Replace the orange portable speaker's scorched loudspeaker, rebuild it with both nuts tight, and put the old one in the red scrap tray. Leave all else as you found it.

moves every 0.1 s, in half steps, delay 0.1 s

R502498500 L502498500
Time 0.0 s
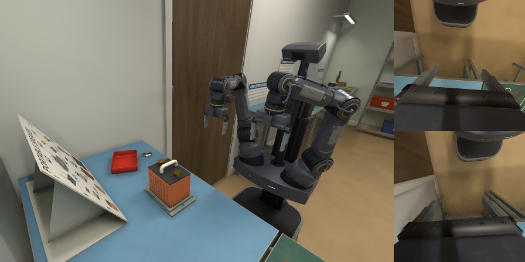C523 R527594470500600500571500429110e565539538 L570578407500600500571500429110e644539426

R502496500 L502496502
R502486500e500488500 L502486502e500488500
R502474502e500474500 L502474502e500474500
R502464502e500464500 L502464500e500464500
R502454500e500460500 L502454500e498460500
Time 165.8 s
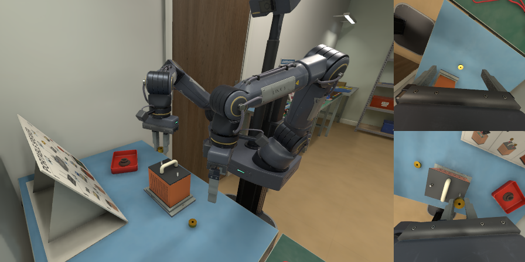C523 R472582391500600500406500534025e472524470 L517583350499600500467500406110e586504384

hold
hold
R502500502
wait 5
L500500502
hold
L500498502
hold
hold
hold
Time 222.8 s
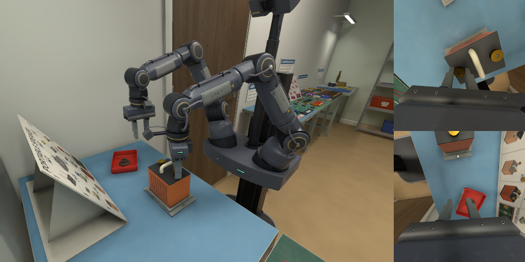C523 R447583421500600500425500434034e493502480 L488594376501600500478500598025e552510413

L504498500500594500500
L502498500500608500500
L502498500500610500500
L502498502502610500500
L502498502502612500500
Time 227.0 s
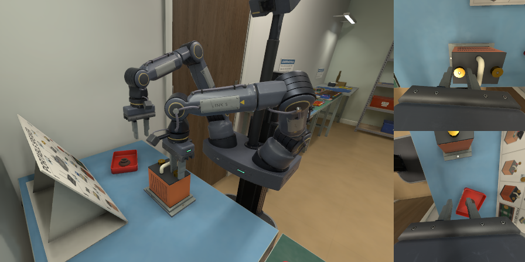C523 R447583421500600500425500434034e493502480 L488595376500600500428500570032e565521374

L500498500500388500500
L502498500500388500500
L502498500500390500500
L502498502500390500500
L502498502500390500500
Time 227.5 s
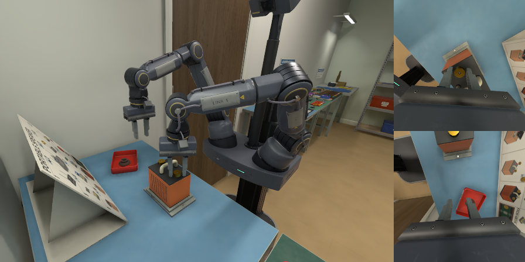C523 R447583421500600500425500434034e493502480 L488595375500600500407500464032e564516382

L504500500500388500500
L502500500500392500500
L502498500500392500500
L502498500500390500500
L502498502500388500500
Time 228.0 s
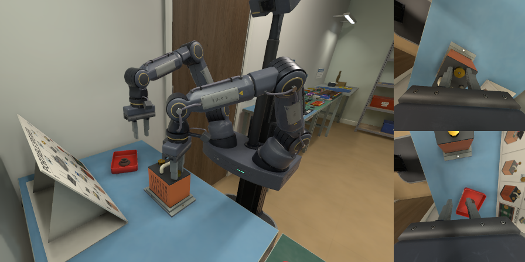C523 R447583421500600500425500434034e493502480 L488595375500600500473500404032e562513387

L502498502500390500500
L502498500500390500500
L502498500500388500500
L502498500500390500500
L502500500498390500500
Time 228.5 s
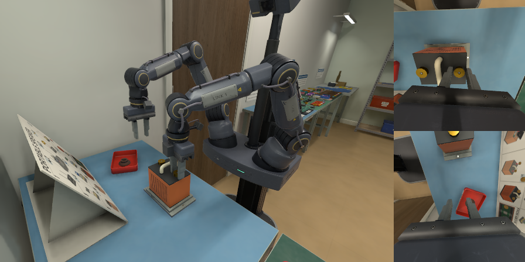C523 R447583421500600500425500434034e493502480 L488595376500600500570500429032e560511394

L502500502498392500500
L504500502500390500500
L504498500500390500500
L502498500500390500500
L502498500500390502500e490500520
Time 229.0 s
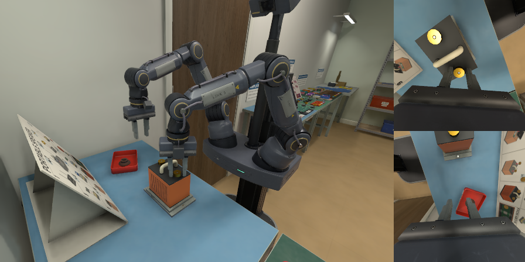C523 R447583421500600500425500434034e493502480 L488595376501600500594499535032e556509403

L502500500500390502500
L504500500500390500500
L502498502500390500500
L502498502498390500500
L502498500498396500500
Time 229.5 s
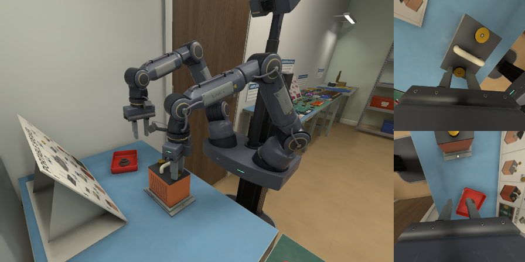C523 R447583421500600500425500434034e493502480 L488595376500600500528500596032e554509409

L502498500500436500500
L502498500
hold
L502500500500500500486
hold
hold
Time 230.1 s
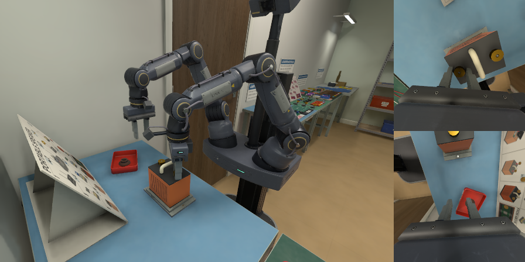C523 R447583421500600500425500434034e493502480 L488595376500600500478500598032e552510413

hold
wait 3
L504498500500500500493
hold
hold
L502498502500546500500
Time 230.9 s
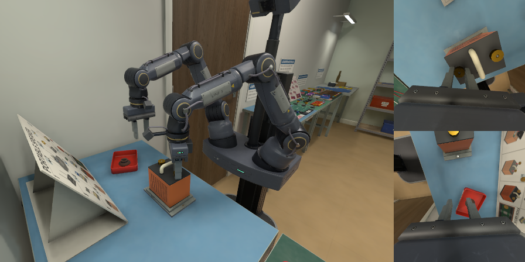C523 R447583421500600500425500434034e493502480 L488595376500600500478500598025e552510413

L502498502500594500500
L502498500500608500500
L502498500500612500500
L502498500500610500500
L502498500502608500500
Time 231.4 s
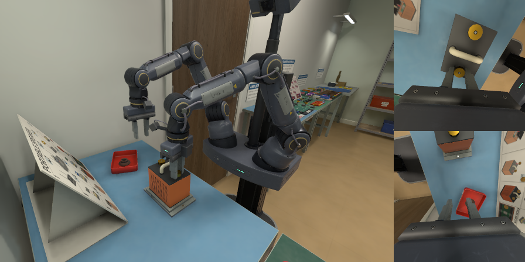C523 R447583421500600500425500434034e493502480 L488595376500600499568500573025e555509406

L502498502502610500500
L502498502502612500500
L502498502502612500500
L504498502500612500500
L504498502500610500500
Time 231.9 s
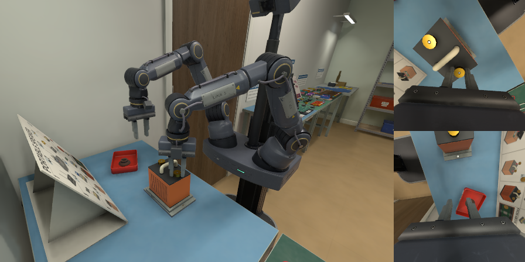C523 R447583421500600500425500434034e493502480 L488595375500600500599500489025e558510399

L502498502500612498500
L502498500500610498500
L502498500500610500500
L502498500500612500500
L502498500500612500500
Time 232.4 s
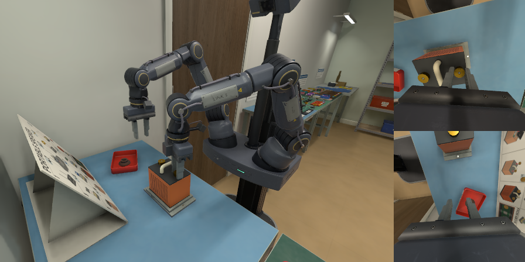C523 R447583421500600500425500434034e493502480 L488595376500600500530500405025e561512390

L502498500500610500500
L502498502500610500500
L502498502500608500500
L502498502500608498500
L502498500500608500500
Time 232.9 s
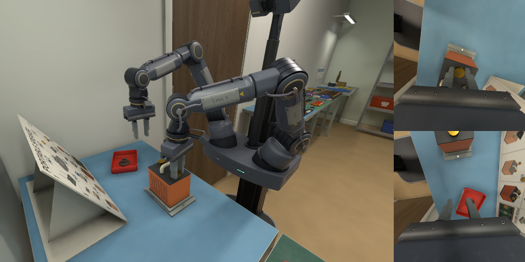C523 R447583421500600500425500434034e493502480 L488595376500600500441500419025e563514385

L502498502500610500500
L502498502500610500500
L502498502500612500500
L502496500500612500500
L502496500500608500500
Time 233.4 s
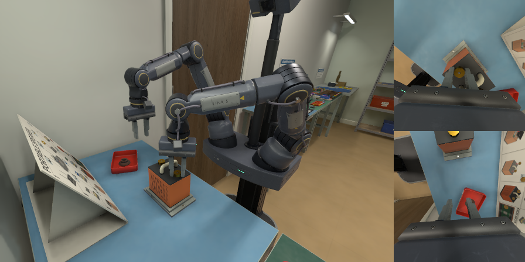C523 R447583421500600500425500434034e493502480 L488595376500600500401500510025e564518379

L502496500500612500500
L502496502500614500500
L502496502500612500500
L502498502500604500500
L500498502500566500504
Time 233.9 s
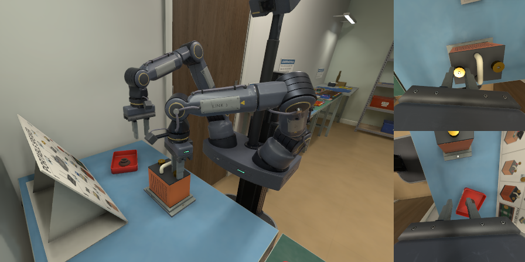C523 R447583421500600500425500434034e493502480 L488595375500600500457500590025e565522373

L502498502500472500500
hold
hold
hold
hold
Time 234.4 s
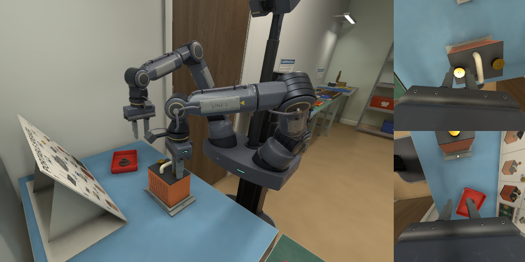C523 R447583421500600500425500434034e493502480 L488595376500600500454500589024e565522373

L502498498500500500510
L502498498500500500509
L502500502
hold
L502492502
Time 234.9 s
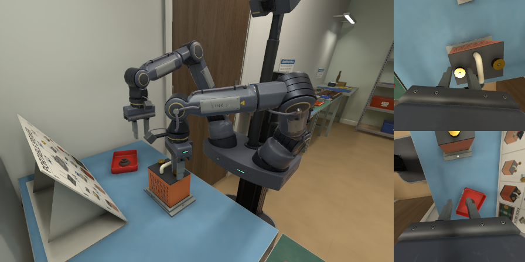C523 R447583421500600500425500434034e493502480 L488595375500600500454500589034e565522373

L502470500
L508446498
L524428490
L542428479
L560452469
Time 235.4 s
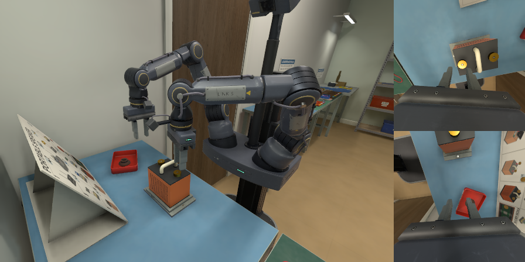C523 R447583421500600500425500434034e493502480 L491583374500600500454500589033e568519375

L562474469
L548486477
L528492488
L512496494
hold
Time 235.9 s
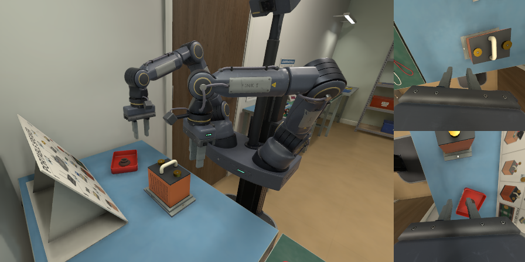C523 R447583421500600500425500434034e493502480 L503577368500600500454500589033e581513374

hold
hold
hold
hold
hold
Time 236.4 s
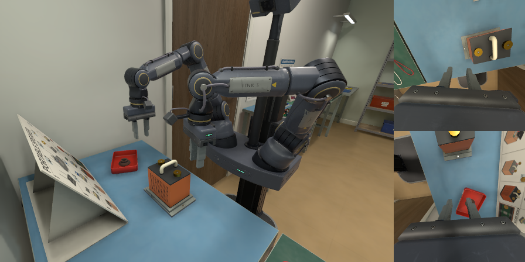C523 R447583421500600500425500434034e493502480 L503577367500600500454500589033e581513374

hold
hold
hold
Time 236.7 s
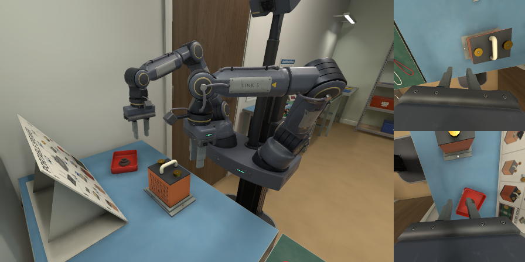C523 R447583421500600500425500434034e493502480 L503577367500600500454500589033e581513374

hold
hold
L502498502
done
